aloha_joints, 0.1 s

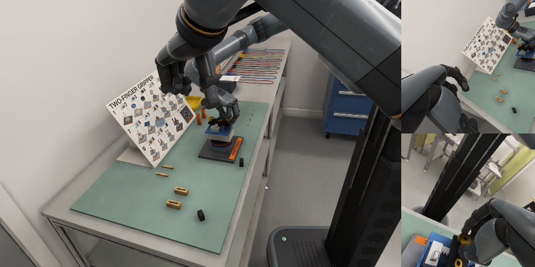R joints 46 50 -57 102 106 -92 -95, 420 -126 161, -6 1 -100, -87 48 6, 16, tips 16 29 124, 25 64 125, 6 60 124, -13 40 62. L joints 13 75 17 122 99 -87 -8, 483 317 463, 0 -1 -100, -70 71 0, 32, tips 17 -13 109, 27 -79 110, 6 -44 75, -13 -40 67. Torso joints 837. Base. Camera 425 713 660, 11 -83 -55, -99 -7 -9
[0.234, 1.301, 0.305, 2.130, 1.729, -1.514, -0.131, 0.33, 0.017, -0.013, 0.109, 0.027, -0.079, 0.110, 0.006, -0.044, 0.075, -0.013, -0.040, 0.067, 0.800, 0.879, -0.993, 1.788, 1.845, -1.610, -1.665, 0.17, 0.016, 0.029, 0.124, 0.025, 0.064, 0.125, 0.006, 0.060, 0.124, -0.013, 0.040, 0.062, 0.837, 0.000, 0.000, 0.000]

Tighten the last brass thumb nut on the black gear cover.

[0.233, 1.301, 0.308, 2.130, 1.730, -1.516, -0.131, 0.33, 0.017, -0.013, 0.109, 0.027, -0.079, 0.110, 0.006, -0.044, 0.075, -0.013, -0.040, 0.067, 0.669, 1.028, -0.915, 1.932, 1.834, -1.308, -1.338, 0.01, 0.019, 0.045, 0.119, 0.024, 0.057, 0.123, 0.006, 0.055, 0.122, -0.013, 0.040, 0.059, 0.836, 0.000, 0.000, 0.000]
